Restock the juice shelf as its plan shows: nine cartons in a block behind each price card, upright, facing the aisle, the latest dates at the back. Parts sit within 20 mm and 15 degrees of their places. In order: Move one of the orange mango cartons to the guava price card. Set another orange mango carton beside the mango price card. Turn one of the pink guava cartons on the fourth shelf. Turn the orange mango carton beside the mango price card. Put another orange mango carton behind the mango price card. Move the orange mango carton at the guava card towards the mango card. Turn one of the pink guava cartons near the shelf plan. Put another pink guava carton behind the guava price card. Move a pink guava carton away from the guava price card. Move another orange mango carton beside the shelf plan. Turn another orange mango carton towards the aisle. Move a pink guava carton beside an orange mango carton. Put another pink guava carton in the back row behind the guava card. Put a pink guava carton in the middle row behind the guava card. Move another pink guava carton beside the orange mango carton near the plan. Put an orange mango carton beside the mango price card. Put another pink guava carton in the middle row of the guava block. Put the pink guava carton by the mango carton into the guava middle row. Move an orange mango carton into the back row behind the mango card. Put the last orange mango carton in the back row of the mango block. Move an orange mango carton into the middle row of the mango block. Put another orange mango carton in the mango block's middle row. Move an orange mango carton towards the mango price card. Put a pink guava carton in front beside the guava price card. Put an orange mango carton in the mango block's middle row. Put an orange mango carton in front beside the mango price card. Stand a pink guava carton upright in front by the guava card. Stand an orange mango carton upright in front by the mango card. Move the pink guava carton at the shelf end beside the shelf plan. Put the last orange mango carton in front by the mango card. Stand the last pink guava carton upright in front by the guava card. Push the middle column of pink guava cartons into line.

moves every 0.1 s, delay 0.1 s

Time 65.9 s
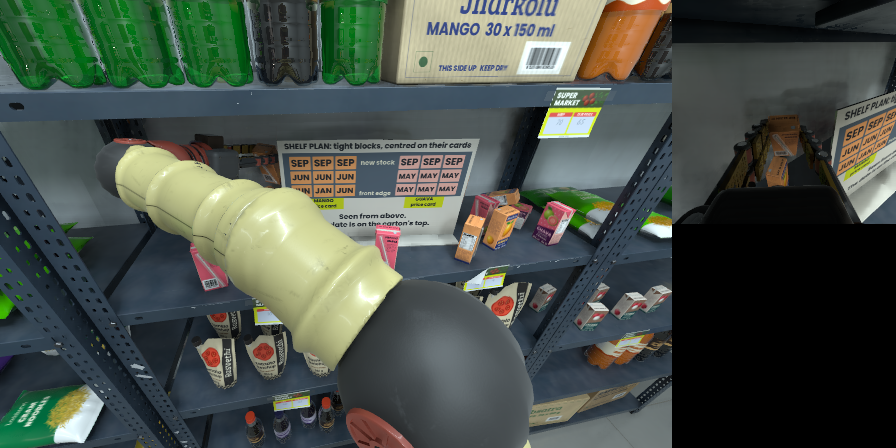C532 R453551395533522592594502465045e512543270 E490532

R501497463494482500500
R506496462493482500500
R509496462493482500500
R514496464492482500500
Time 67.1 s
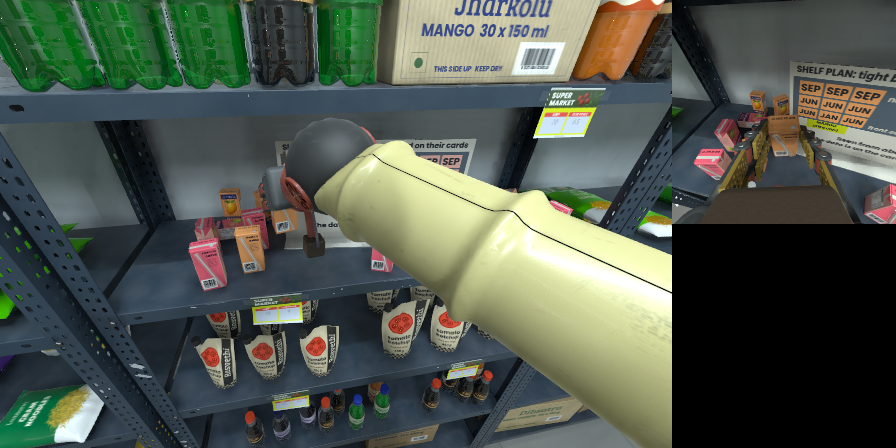C532 R474557359465550579591499541045e560540224 E490532

R522521485495489498500
R521520486495490498500
R517517488496492499500
R512512492497494499500
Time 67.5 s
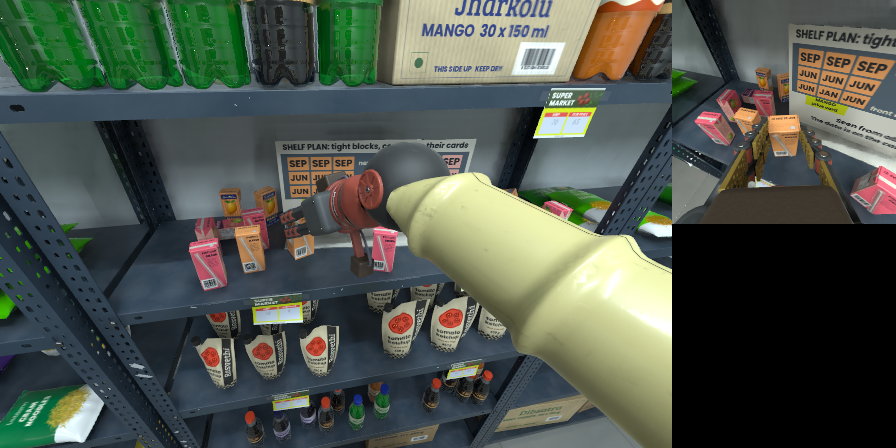C532 R483567354455556569584500555045e558542213 E490532

R507506495
R503501498
hold
hold
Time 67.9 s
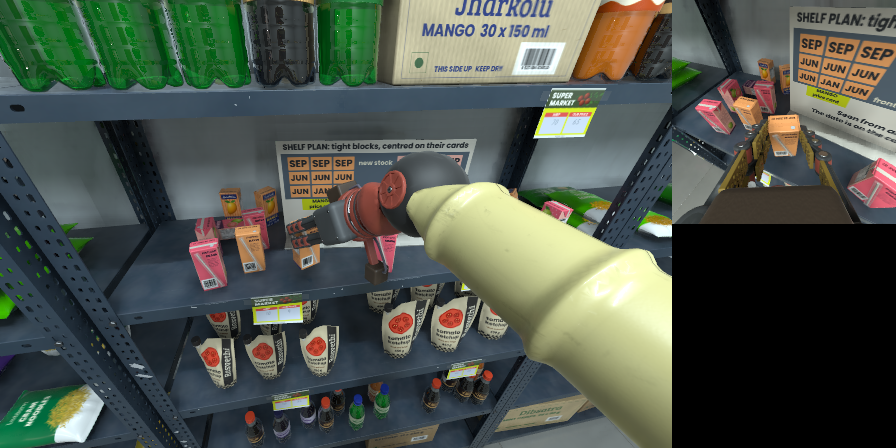C532 R485570352453558566581500558045e556543210 E490532

hold
hold
hold
R502497499
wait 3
R504505497500497499500
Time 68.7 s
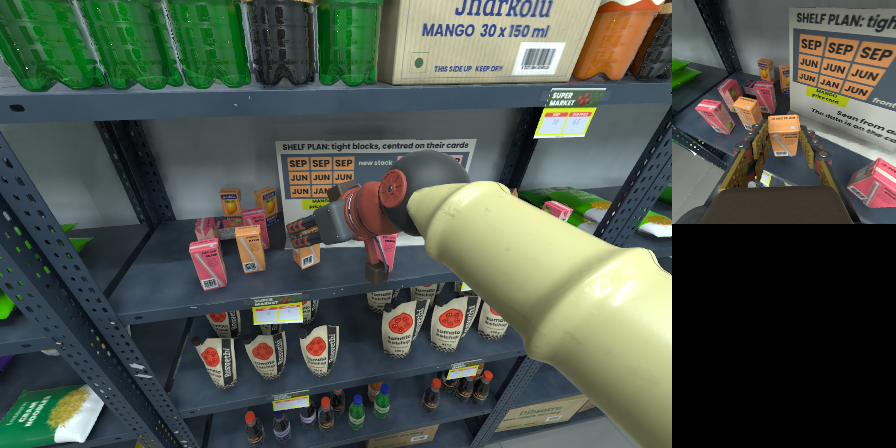C532 R485570352453558566582500558045e556543210 E490532

R506513496500494498500
R506516496500495499500
R504515497500497499513
R502508498
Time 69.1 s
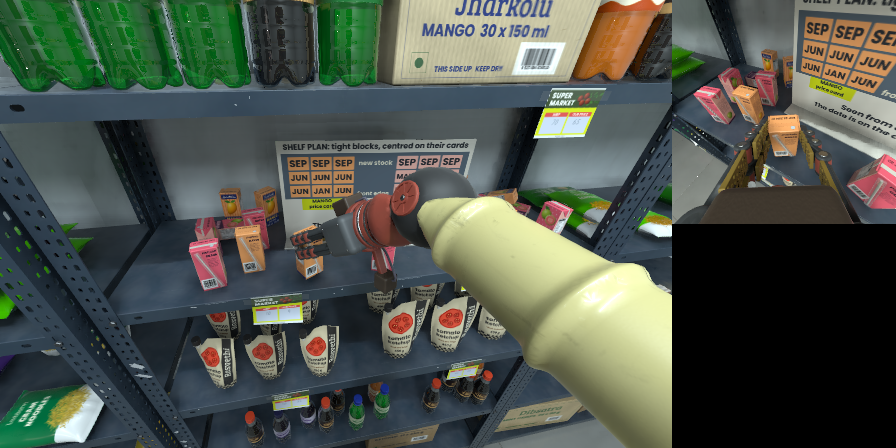C532 R486576351450559563578499563045e554543209 E490532

hold
hold
hold
hold
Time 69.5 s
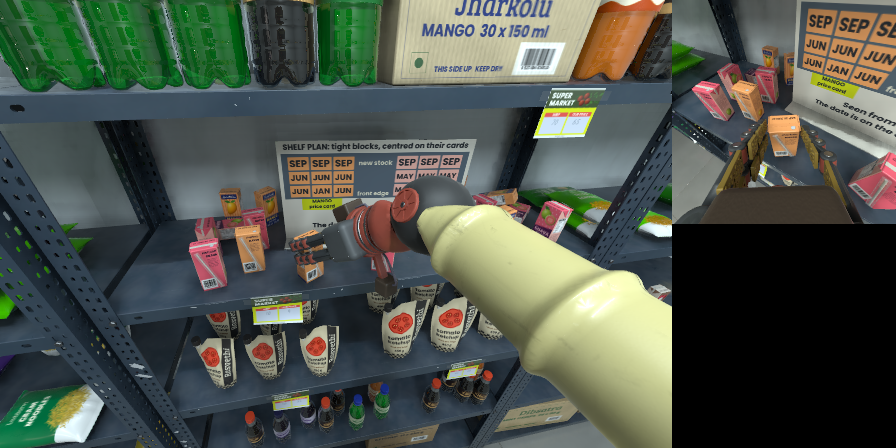C532 R486578351450559563577498564058e554543209 E490532

hold
hold
R505494495
R509490491
R512487490500501500500
